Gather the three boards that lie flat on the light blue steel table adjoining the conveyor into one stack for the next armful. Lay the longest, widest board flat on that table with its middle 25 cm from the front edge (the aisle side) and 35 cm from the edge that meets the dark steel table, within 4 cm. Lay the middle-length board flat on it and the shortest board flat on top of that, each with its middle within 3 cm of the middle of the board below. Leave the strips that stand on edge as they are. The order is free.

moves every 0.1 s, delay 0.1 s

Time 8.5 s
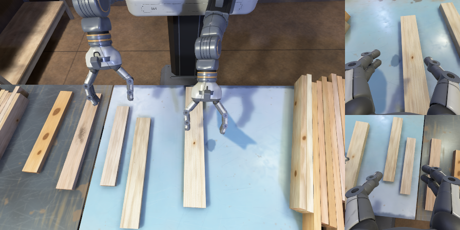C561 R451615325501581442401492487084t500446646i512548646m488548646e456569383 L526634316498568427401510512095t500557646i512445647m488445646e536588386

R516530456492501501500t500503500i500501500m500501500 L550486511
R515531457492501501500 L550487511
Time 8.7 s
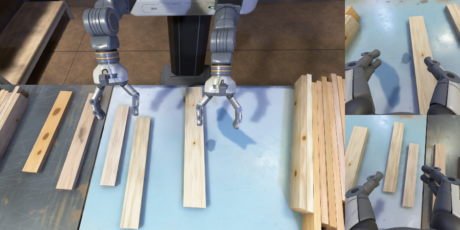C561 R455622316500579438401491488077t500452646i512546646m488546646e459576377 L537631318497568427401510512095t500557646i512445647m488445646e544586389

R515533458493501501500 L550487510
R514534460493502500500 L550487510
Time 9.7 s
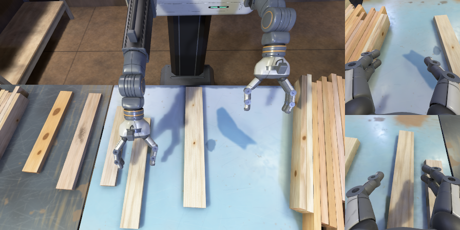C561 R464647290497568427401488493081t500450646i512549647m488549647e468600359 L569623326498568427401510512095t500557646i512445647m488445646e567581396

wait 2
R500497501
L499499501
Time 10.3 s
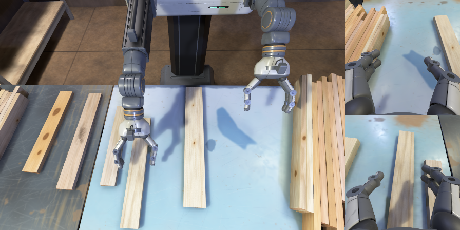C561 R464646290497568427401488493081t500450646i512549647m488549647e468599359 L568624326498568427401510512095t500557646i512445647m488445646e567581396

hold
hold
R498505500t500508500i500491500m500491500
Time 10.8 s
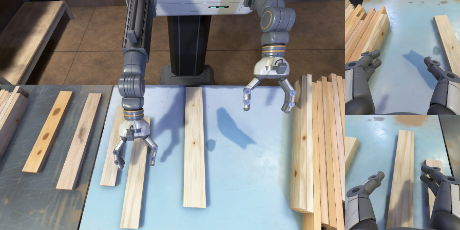C561 R464649290498568427401488492069t500456646i512542647m488542647e467601359 L568624326498568427401510512095t500557646i512445647m488445646e567581396

R498514500t500507500i500489500m500489500
R499511500t500509500i500495500m500495500
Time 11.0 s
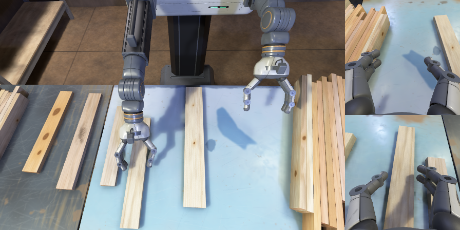C561 R463652290498568427401488492058t500461646i512536647m488536647e466604359 L568624326498568427401510512095t500557646i512445647m488445646e567581396

R500508501t500504500i500495500m500495500
R500503501t500505500
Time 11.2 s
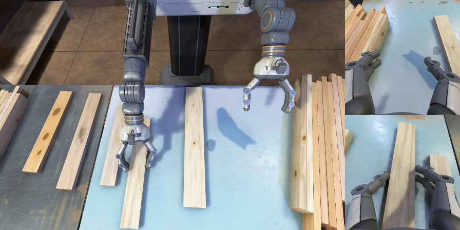C561 R463654290498568427401488492052t500465646i512533647m488534647e466606358 L568624326498568427401510512095t500557646i512445647m488445646e567581396

Rt500506498i500495499m500495499
Rt500512497i500491498m500490498
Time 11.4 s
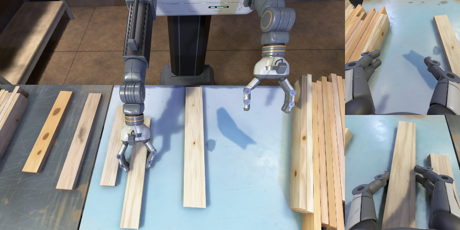C561 R463654290498568427401489492050t500466646i512531646m488534647e466606358 L568623326498568427401510512095t500557646i512445647m488445646e567581396

Rt500514497i500490498m500487498
Rt500511497i500492498m500489498
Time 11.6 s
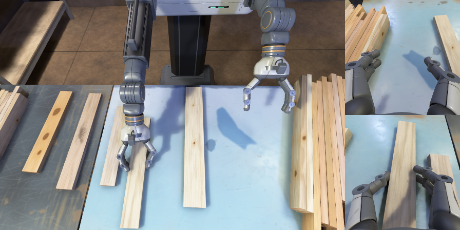C561 R463654290498568427401488492048t500467645i512531646m488533646e466606358 L568624326498568427401510512095t500557646i512445647m488445646e567581396

R500497501i500491498m500488498
R500491501t500510498i500492499m500490499
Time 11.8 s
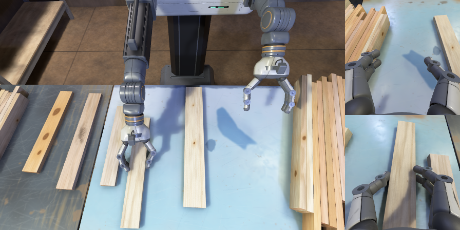C561 R463654290498568427401488492048t500467645i512531646m488533646e466606358 L568624326498568427401510512095t500557646i512445647m488445646e567581396

R500484501t500509499i500493499
R500479501
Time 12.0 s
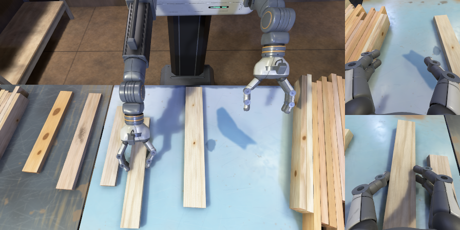C561 R463652290498568427401488492048t500467645i512530646m488533647e466604359 L568624326498568427401510512095t500557646i512445647m488445646e567581396

R500480501t500508499i500494499m500491499
R500486501i500495499m500492499
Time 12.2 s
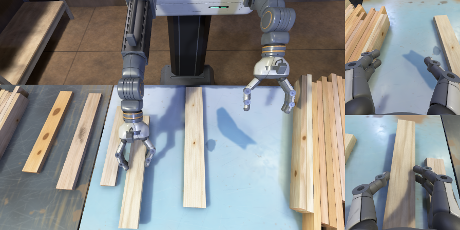C561 R463648290498568427401488492048t500466645i512530646m488533647e466600359 L568624326498568427401510512095t500557646i512445647m488445646e567581396

Rt500507499m500493499
Ri500496500
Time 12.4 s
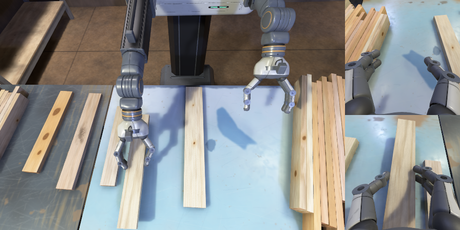C561 R463646290498569427401488492048t500466645i512530646m488533647e466599359 L568624326498568427401510512095t500557646i512445647m488445646e567581396

Rt500506499m500494499
R502498501i500497499
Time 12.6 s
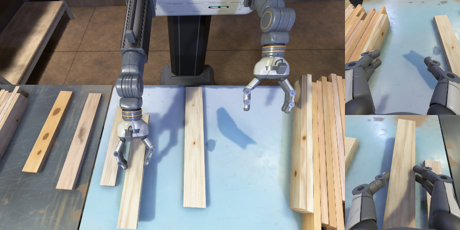C561 R463647290498568427401488492048t500466646i512530647m488533647e466599359 L568624326498568427401510512095t500557646i512445647m488445646e567581396

R508496505
R518493509t500505499
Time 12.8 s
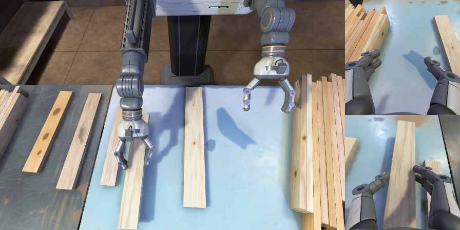C561 R465646290498568427401488492048t500466646i512530646m488533647e467599359 L568624326498568427401510512095t500557646i512445647m488445646e567581396

R531490516
R542489520t500506499
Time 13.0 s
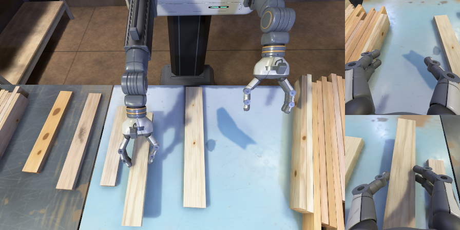C561 R470645293498568427401488492049t500466646i512530646m488533647e472598362 L568624326498568427401510512095t500557646i512445647m488445646e567581396

R548490524500501500500t500507499
R550492525m500493499
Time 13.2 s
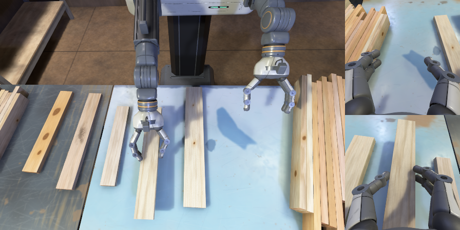C561 R480643298497568427401488493048t500466646i512530646m488533647e481596367 L568624326498568427401510512095t500557646i512445647m488445646e567581396

R551495525i500496500
R551498525
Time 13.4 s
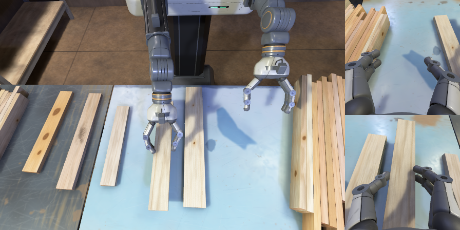C561 R491642303497568427401488493048t500466646i512530646m488533647e489595372 L568624326498568427401510512095t500557646i512445647m488445646e567581396

R551500525500501500500
R548502523
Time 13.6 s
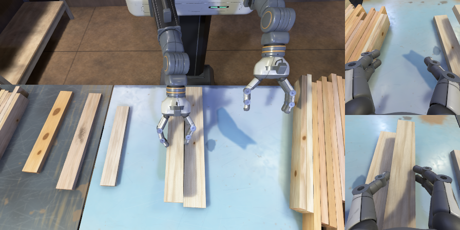C561 R501642309496568427401488494048t500466646i512529647m488533647e498596377 L568624326498568427401510512095t500557646i512445647m488445646e567581396

R537509518t500506499i500498499m500494498
R524515513t500504499
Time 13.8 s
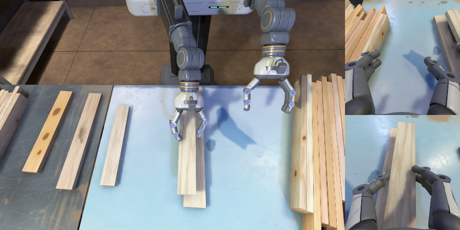C561 R510644313496568427401488494047t500466646i512527646m488534647e505597381 L569624326498568427401510512095t500557646i512445647m488445646e567581396

R512516507t500503500i500502500m500495499
R504513503
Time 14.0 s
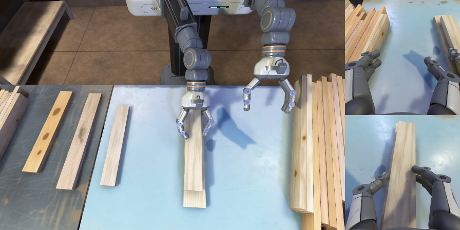C561 R513648314496568427401488494047t500466646i512527646m488534647e507600382 L568624326498568427401510512095t500557646i512445647m488445646e567581396

R500507501m500494499
Rt500505499i500499500
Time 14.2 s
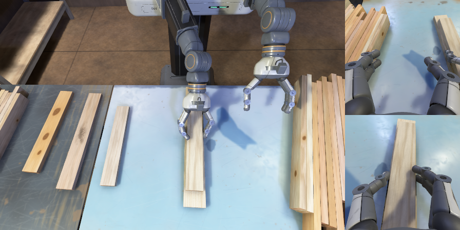C561 R513650315496568427401488494048t500466646i512528646m488534647e508602382 L568623326498568427401510512095t500557646i512445647m488445646e567581396

R500500501m500493499
hold
Rt500504499m500495499
Rt500501500i500499500m500498500
Rt500499500i500501500m500501500
R499499500t500498500i500502500m500502500
Rt500496500i500504500m500503500
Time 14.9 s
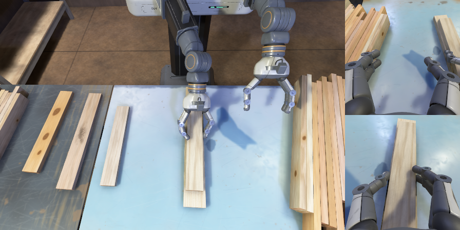C561 R513650315496568427401488494049t500465646i512529646m488535647e508602382 L568624326498568427401510512095t500557646i512445647m488445646e567581396

R499498501t500495500i500505500m500504500
R500496501t500489500i500518501m500511500
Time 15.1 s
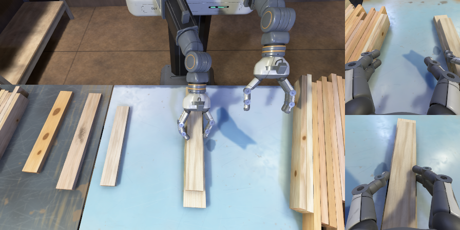C561 R513650314496568427401488494052t500463646i512530646m488536647e508601382 L568624326498568427401510512095t500557646i512445647m488445646e567581396

R500489501t500490500i500518501
R498481501i500512501
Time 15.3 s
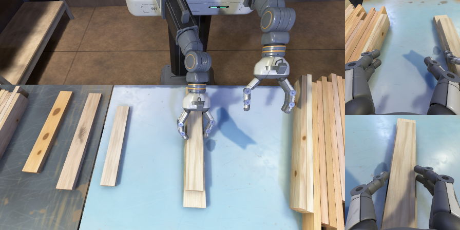C561 R513649315496568427401488494066t500457646i512539647m488542647e508600382 L568624326498568427401510512095t500557646i512445647m488445646e567581396

R487475501i500504500
R474474500
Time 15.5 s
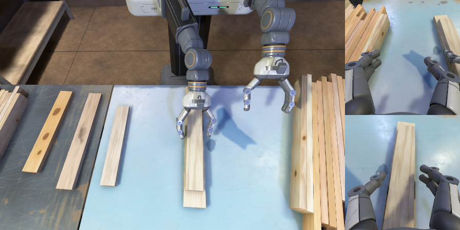C561 R512645315496568427401488494076t500453646i512546647m488546647e506596382 L568624326498568427401510512095t500557646i512445647m488445646e567581396

R460482500
R451491500501499500500
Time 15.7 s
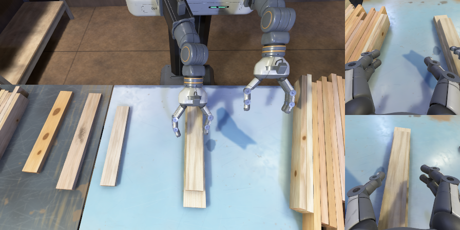C561 R506640314496569427401488494076t500453646i512546647m488546647e499593383 L568624326498568427401510512095t500557646i512445647m488445646e567581396

R447497500
R447498500
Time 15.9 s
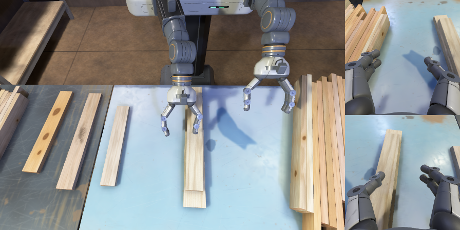C561 R495639314497569428401488493076t500453646i512546647m488546647e490592382 L568624326498568427401510512095t500557646i512445647m488445646e567581396

R447499500
R447499500501500501500
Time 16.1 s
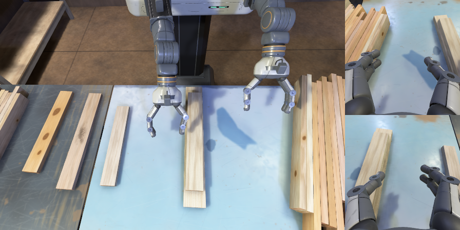C561 R484638314497569428401489493076t500453646i512546647m488546647e481592382 L568624326498568427401510512095t500557646i512445647m488445646e567581396

R447500500
R447500500501499500500
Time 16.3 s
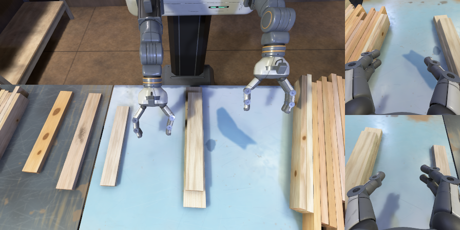C561 R473639313497570429401488493076t500453646i512546647m488546647e472592381 L568624326498568427401510512095t500557646i512445647m488445646e567581396

R448503500
R450507500
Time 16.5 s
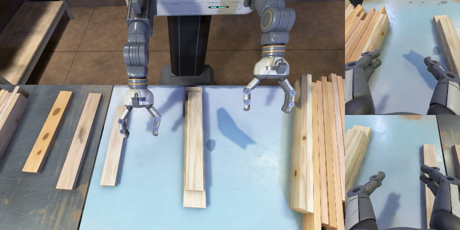C561 R462639313498570429401489492076t500453646i512546647m488546647e463592381 L568624326498568427401510512095t500557646i512445647m488445646e567581396

R456511501501500501500
R463514501
